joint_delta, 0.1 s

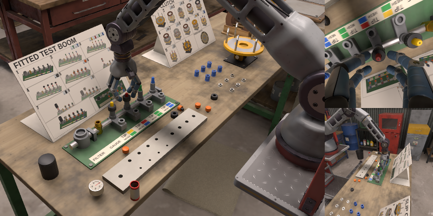R joints -5 53 86 0 42 -62, 867 55 897, -1 0 -100, 38 92 -1, 34, tips 19 -25 147, 18 26 147, -18 25 146, -18 -25 147. Torso joints 504. Base. Camera 162 734 1576, 48 -63 -61, -78 -63 3

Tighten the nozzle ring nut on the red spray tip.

R494503494501504277484t500508500i500490500m500490500r500507500
